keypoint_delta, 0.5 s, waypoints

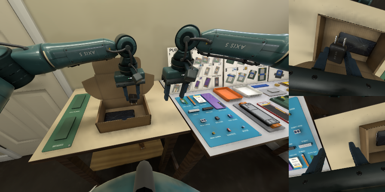R 123 245 313, 1 100 -1, -98 0 -21, 58. L -52 269 339, 4 100 1, -98 4 -22, 38. Base. Head 0 38. Camera 400, 0 61 79, 100 0 0

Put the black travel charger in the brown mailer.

R500500500 L514509504536498509464501493 B500500500
